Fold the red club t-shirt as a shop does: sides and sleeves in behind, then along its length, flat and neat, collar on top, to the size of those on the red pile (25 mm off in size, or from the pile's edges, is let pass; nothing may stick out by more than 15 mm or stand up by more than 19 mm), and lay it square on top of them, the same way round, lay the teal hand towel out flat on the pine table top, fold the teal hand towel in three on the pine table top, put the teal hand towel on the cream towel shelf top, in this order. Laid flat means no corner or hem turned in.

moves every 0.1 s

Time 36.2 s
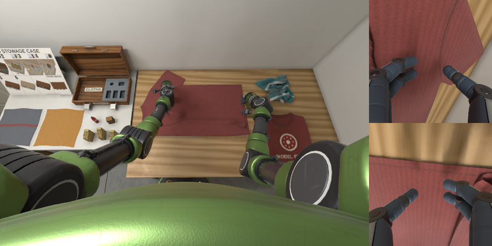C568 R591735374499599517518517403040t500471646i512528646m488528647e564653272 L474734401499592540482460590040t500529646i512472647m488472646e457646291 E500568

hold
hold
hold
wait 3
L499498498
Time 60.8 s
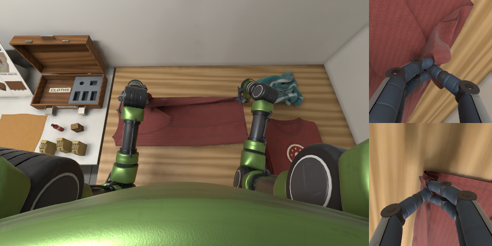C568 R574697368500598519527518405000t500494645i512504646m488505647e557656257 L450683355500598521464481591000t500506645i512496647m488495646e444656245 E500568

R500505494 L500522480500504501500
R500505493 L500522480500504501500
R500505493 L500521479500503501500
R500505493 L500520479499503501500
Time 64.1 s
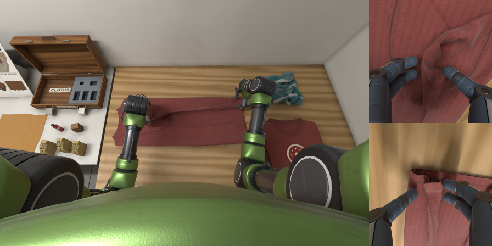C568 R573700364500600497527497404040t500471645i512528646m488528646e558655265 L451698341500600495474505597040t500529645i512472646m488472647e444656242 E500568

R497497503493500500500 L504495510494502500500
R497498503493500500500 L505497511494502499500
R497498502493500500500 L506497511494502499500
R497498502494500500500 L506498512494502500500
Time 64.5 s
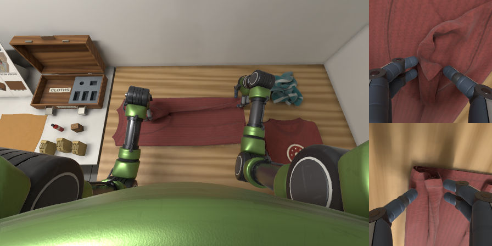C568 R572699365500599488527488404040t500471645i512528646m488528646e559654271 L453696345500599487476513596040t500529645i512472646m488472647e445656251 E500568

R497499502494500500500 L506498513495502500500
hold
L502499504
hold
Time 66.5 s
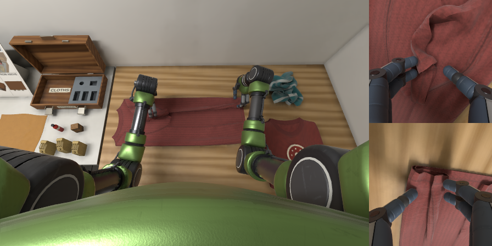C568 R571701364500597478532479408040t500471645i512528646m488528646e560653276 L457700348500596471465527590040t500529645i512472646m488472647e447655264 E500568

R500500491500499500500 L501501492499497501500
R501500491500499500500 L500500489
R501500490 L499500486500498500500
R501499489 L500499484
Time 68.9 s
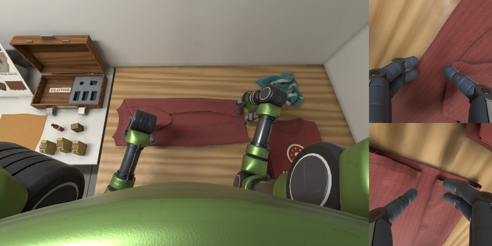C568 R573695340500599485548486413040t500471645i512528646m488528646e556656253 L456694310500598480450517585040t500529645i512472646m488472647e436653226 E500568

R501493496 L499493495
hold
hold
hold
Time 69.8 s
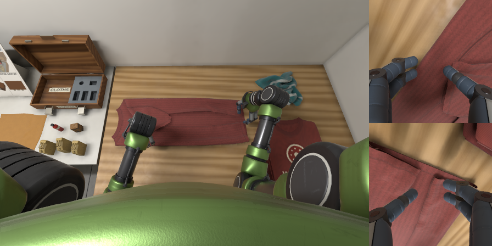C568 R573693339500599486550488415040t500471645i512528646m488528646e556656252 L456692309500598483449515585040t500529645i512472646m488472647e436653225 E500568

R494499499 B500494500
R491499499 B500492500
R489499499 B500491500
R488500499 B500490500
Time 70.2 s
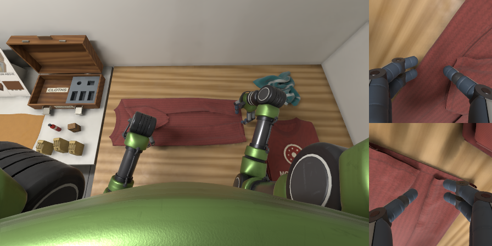C568 R570693339500599486550487415040t500471645i512528646m488528646e555656252 L456692309500598483449515585040t500529645i512472646m488472647e435653225 E500568

R487500499 B500489500
R485500499 B500487500
R484499498 B500486500
R483499498 B500485500
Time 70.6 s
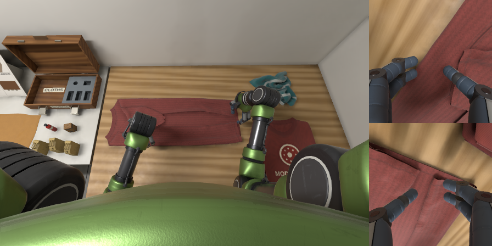C568 R564693339500599486550488415040t500471645i512528646m488528646e554656250 L456692309500598483449515585040t500529645i512472646m488472647e435653225 E500568

R483499499 B500485500
R482500500 B500485500
R481500500 B500484501
R480500499 B500483501
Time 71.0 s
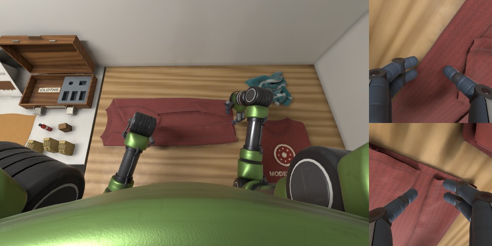C568 R558694339500599486550487415040t500471645i512528646m488528646e554656249 L456692309500598483449515585040t500529645i512472646m488472647e435653225 E500568

R479499499 B500483500
R480499499 B500483500
R479499499 B500482500
R479499498 B500482500
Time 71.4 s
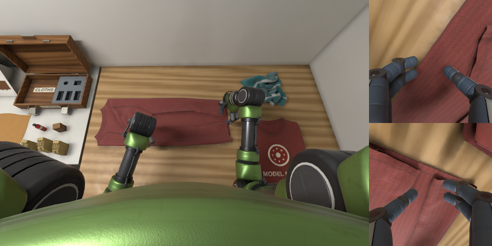C568 R551693339501599486550487415040t500471645i512528646m488528646e554656248 L456692309500598483449515585040t500529645i512472646m488472647e435653225 E500568

R480500498 B500483500
R480500499 B500484500
R480499499 B500484500
R480499499 B500484500
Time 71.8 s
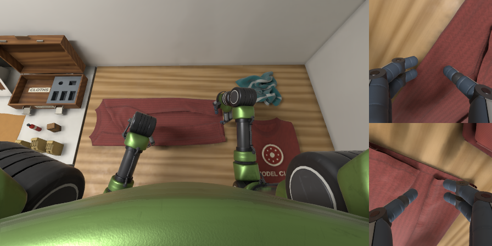C568 R543693339501599486550487415040t500471645i512528646m488528646e554656248 L456692309500598483449515585040t500529645i512472646m488472647e435653225 E500568

R481499499 B500484501
R483500499 B500485500
R484500499 B500486500
R485499499 B500487500
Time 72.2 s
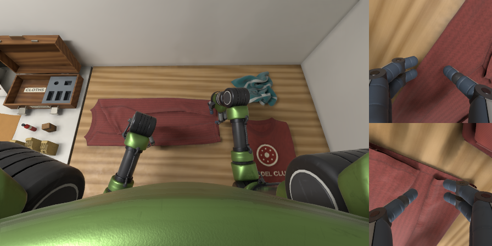C568 R537694339500599486550488415040t500471645i512528646m488528646e554656248 L456692309500598483449515585040t500529645i512472646m488472647e435653225 E500568

R485499499 B500488501
R486499499 B500490500
R488500499 B500491500
R490499499 B500492500
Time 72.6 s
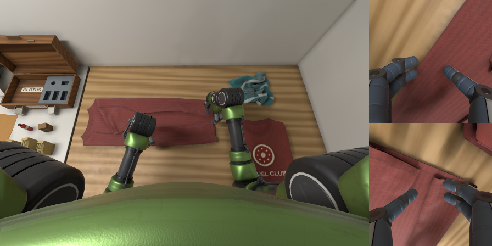C568 R533694339500599486550488415040t500471645i512528646m488528646e555656249 L456692309500598483449515585040t500529645i512472646m488472647e435653225 E500568

R491499499 B500493500
R493499500 B500495500
R495500500 B500496500
R496500499
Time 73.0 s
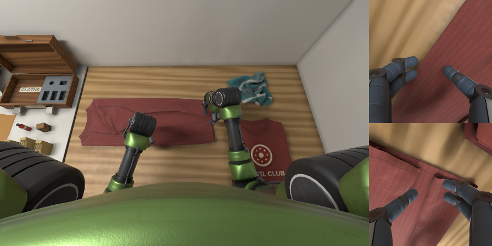C568 R530694339500599486551488415040t500471645i512528646m488528646e555656250 L456692309500598483449515585040t500529645i512472646m488472647e435653225 E500568

R498499499 B500499500
R499499499
hold
hold
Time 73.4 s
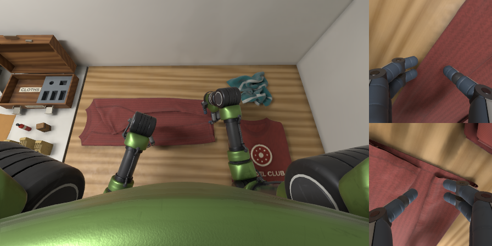C568 R530693339500599486550488415040t500471645i512528646m488528646e555656250 L456692309500598483449515585040t500529645i512472646m488472647e436653225 E500568

R500499497501498500500 L504499504501499500500m500501500
R500498495501496501500t500503500i500497500m500498500 L509498509502497499500t500497499i500503499m500503499
R500498492502493501500t500500501i500500501m500500501 L516497517504494499500t500501500i500500501m500501500
R500498490502491501500t500504499i500496499m500497499 L522496522505492499500t500500501i500501500
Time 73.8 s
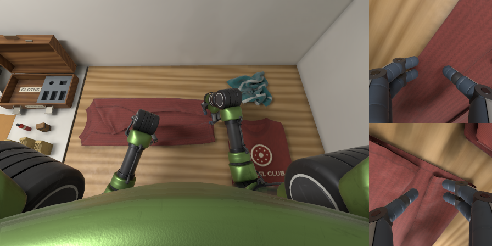C568 R530693337500599487555489417038t500472646i512527647m488528647e556656248 L459691313502599485445513583038t500528645i512473647m488473647e436653228 E500568

R500498488503489501500t500499500i500501500m500499500 L527496528506490498500
R500498487503488502500 L531497530506489498500
R501498486503487502500m500501500 L532497532506488498500
R500498486502486502500i500501500m500501500 L533497531506488499500
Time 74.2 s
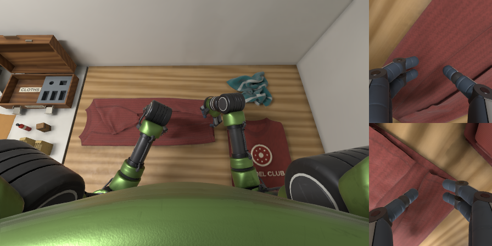C568 R530693333500600491567493426038t500472645i512527647m488527646e556656243 L470690325505600493435509575038t500529646i512473646m488473647e440656239 E500568

R500498486502486501500 L534498531505488499500
R500499486502486501500 L535498529504487499500
R500500486503487501500 L535499529503487499500
R500500487503487501500 L535499528503487499500
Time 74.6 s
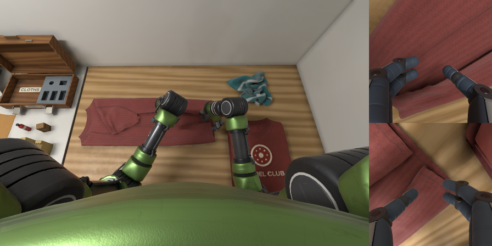C568 R530692329500600494579496438039t500471645i512527647m488527646e557656239 L482690335506600498424506565038t500529646i512473646m488473647e447656253 E500568

R500500486502487501500 L536499528502487499500
R499500487502486501500 L537499527500486500500
R499501486502486501500 L539500526499486501500
R498501486502486500500 L540501526499485502500
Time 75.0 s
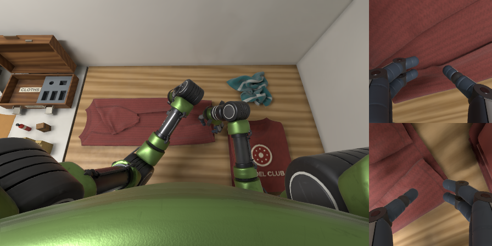C568 R530693324500600497588499453039t500471645i512527647m488527646e557655234 L496690345506600500414505551038t500529646i512473646m488473647e457654267 E500568

R498501486502486500500 L541503525500485502500
R497502486502486500500 L542504525500485502500
R496504486502486501500 L541505524500485503500
R496504487501487501500 L540506523500484503500
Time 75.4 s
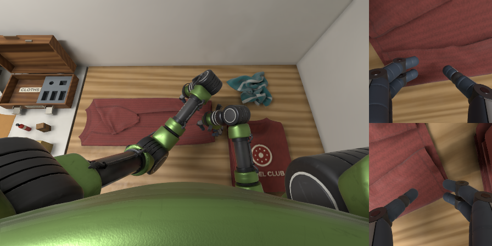C568 R529694320500600500595500468039t500471645i512527647m488527646e558654231 L510692355502600500406502534038t500529646i512473646m488473647e469648280 E500568

R496505488501487500500 L539507522500484502500
R497507488500487500500 L536509521500485501500
R497510490500487500500 L531513519500487501500
R497514491500488500500 L525516515500488500500
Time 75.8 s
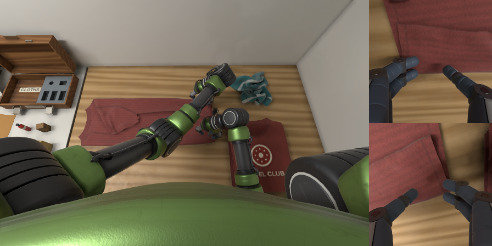C568 R528697316500600500599500484039t500471645i512527647m488527646e558654229 L522696362500600500401500516038t500529646i512473646m488473647e482637293 E500568

R497515493500490500500 L518517511500490500500
R497514494500493500500 L512516507500493499500
R498509496 L506510504
L502505501
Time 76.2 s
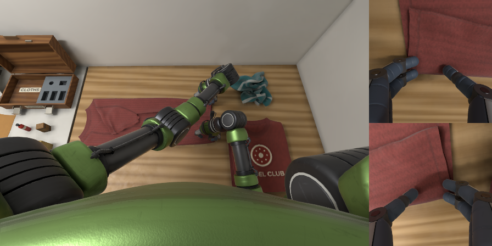C568 R527701314500600500600500492039t500471645i512527647m488527646e558654228 L527701365500600500400500508038t500529646i512473646m488473647e488629299 E500568

hold
hold
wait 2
R500501499 L499501499
R500503499 L500503500
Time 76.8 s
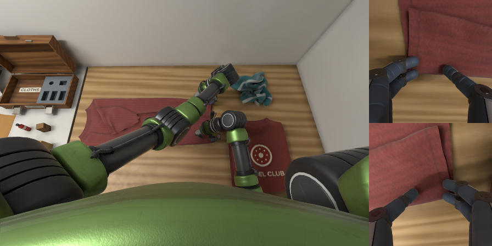C568 R527701314500600500600500492039t500471645i512527646m488527646e558654228 L527702365500600500400500508038t500529646i512473646m488473647e488629300 E500568

R501506498 L501505500
R501508497 L502507500
R502508497 L501507500
R501506497 L501505500
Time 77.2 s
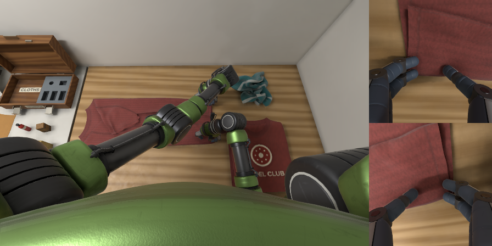C568 R528704314500600500600500492039t500471645i512527646m488527646e558653227 L528704365500600500400500509038t500529646i512474646m488473647e490627301 E500568

hold
R500502498t500501500 L500502499i500499501
Lt500499499
Ri500501501
Rm500500501 Li500498500m500499500
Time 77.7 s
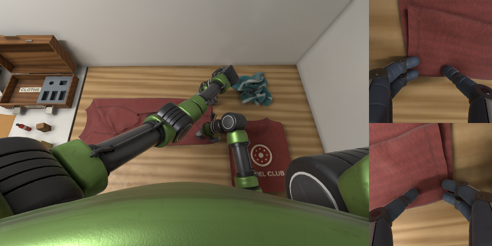C568 R528704314500600500600500492038t500471645i512526646m488527647e558653227 L528704366500600500400500508038t500528645i512474646m488474646e490626302 E500568

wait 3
Ri500502501m500501500 Li500498501
R499502499t500505500i500496501m500495500 L498502499t500496500i500503500m500504500
R497502499 L496502499i500504500
R495502499t500505500i500495500m500495500 L494501499i500504500m500504500
R493502500t500505500i500494500m500495500 L493501499t500496500i500504500m500504500
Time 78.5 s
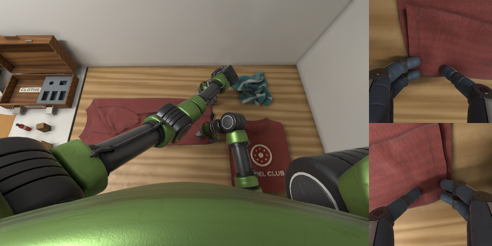C568 R528704314500600500600500492031t500476645i512524647m488523647e559653227 L527704366500600500400500509032t500525645i512476646m488477646e490626302 E500568

R492502500t500505500i500494500m500495500 L492502499t500496500i500504500m500504500
R493502500t500505500i500495500m500495500 L493502499t500496500i500504500m500504500
R493502499t500505500i500495500m500495500 L493501499t500496501i500504501m500504501
R494502499t500505500i500495500m500495500 L494501499t500497501i500504501m500504501
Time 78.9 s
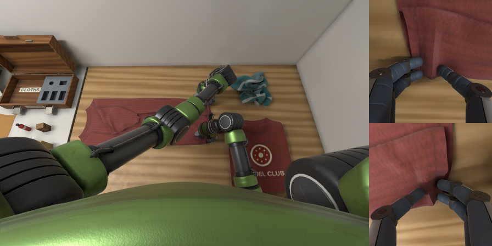C568 R525704314500600500600500491019t500482645i512519647m488518647e559654228 L526704366500600500400500508022t500520645i512480646m488481646e488628301 E500568

R495502499t500504500i500495500m500495500 L494502499t500496500i500505500m500504500
Rt500504500i500495500m500495500 Lt500495500i500506500m500506500
R497502499t500505500i500495500m500495500 L496502499i500506500m500506500
Ri500495500m500495500 Lt500496500i500505500m500505500
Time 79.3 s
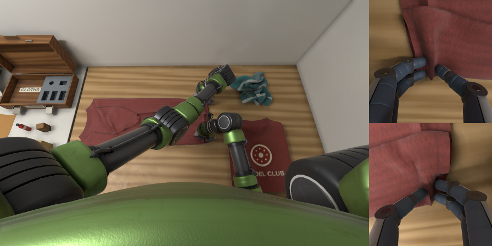C568 R524704314500600500600500492011t500486646i512515647m488513647e559654228 L525704366500600500400500508013t500515645i512485647m488486647e487629301 E500568

Rt500505500i500494500m500494500 Lt500495500i500506500m500506500
Rt500505500i500494500m500494500 Lt500495500i500506500m500506500
Rt500506499i500494499m500493499 Lt500495500i500506500m500506500
Rt500501499i500499499m500492499 Lt500500499i500507499m500507499
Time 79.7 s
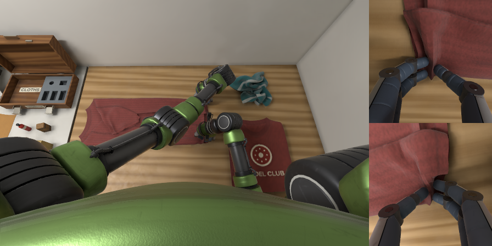C568 R524704314500600500600500492005t500489646i512512647m488509648e560654228 L524704367500600500400500508007t500513646i512489648m488489648e487629301 E500568

Ri500499499m500495499 Lt500500499i500508499m500508499
Rt500511495i500492497m500491496 Li500508499m500503499
Rt500522489i500483493m500484491 Li500508499
Rt500530483i500477489m500477487 Lt500496499i500504498m500505498
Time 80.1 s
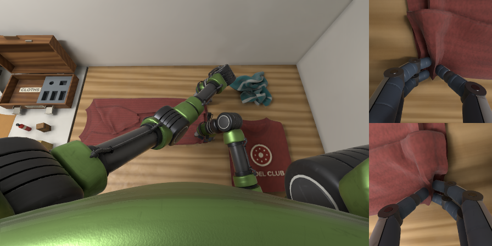C568 R524704314500600500600500492002t500490645i512510646m488507647e559654228 L524704367500600500400500508006t500516646i512493648m488492648e487629301 E500568

Rt500529483i500478489 Lt500484493i500512493m500514494
Rm500476487 Lt500474487i500520489m500521490
Lt500470483i500523487m500524487
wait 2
Lt500472484
hold
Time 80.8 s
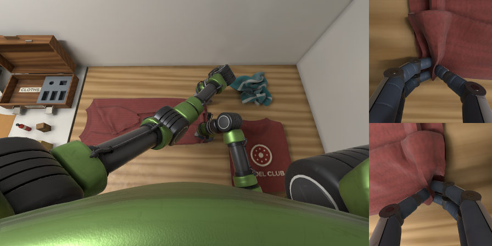C568 R524704314500600500600500492000t500492644i512508645m488508647e560654228 L524704366500600500400500508002t500514645i512494647m488494647e487629301 E500568

R498500499 L497500498500500499500
R497497499 L495497498501500496500
R495493499 L493493498501501493500
R492488498 L490488499502501489500
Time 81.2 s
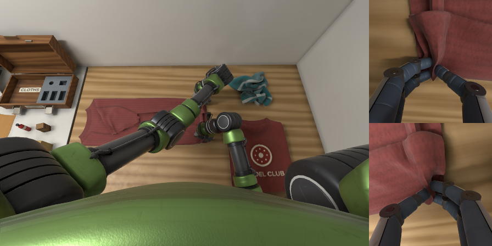C568 R523703314500600500600500492000t500493644i512508645m488508647e560654228 L523703366506600501401506509002t500514645i512494647m488495647e484632298 E500568

R489484498 L487484499502502487500
R487481499 L485482498503502486500
R486480499 L483480498504502485500
R484479500 L481480498504502485500
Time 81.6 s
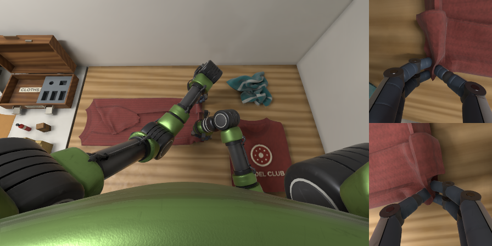C568 R519697313500600500600500492000t500493644i512508645m488508647e561654230 L519697366523597505403522512002t500513645i512494647m488494647e475641291 E500568

R482479499500499501500 L479479499504502486500
R479479499 L478479499505502487500
R477479499500499502500 L476479499505502487500
R476478499 L475479498506502487500
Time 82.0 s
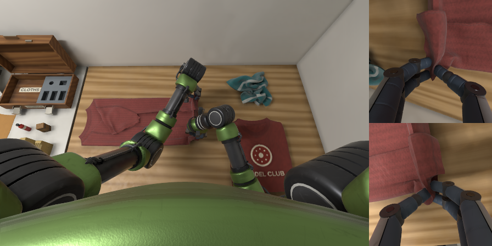C568 R512689313499600500600501493000t500493644i512508645m488508647e561655234 L511689366539592509408537516002t500513645i512494647m488494647e465647285 E500568

R476478499500499502500 L474479498506501487500
R476479499 L475479498506501488500
R476479499500499502500 L475479499505500489500
R477479499 L476479499505500491500
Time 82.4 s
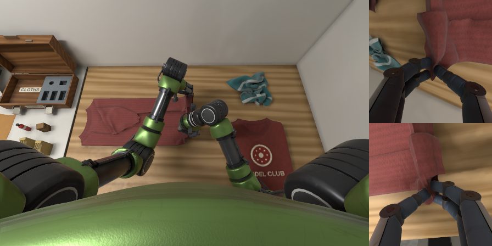C568 R504682313497600500600503494000t500493644i512508645m488508647e561656239 L503682366552584515415549519002t500513644i512494647m488494647e457651278 E500568

R477479499500500502500 L476480499505499492500
R478479499 L477480498505499492500
R477479499500499502500 L477480498506499492500
R477479499 L477479498506498492500
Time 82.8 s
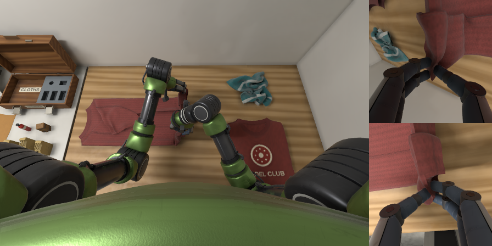C568 R496674313495600500600505494000t500493644i512508645m488508647e558656245 L495675365559578521420556522002t500512644i512494647m488494647e453653274 E500568

R477479499 L477480499506498493500
R478479499500500501500 L477480499505498493500i500524486
R478479499 L477480499505498494500
R478479499500499501500 L477480499505497494500
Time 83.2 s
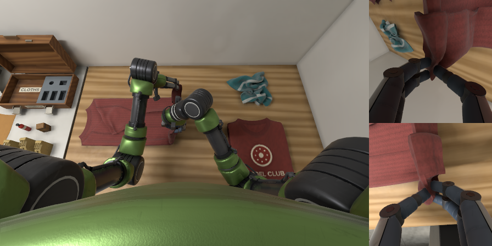C568 R488667313494600500600506494000t500493644i512508645m488508647e554656252 L487667366565571527424561523002t500512644i512493647m488494647e449654270 E500568

R479481499500499501500 L479481498505497495500
R481483499 L481482498505497496500
R484486499500500501500 L484485498504497497500
R488488498 L488489499503498498500
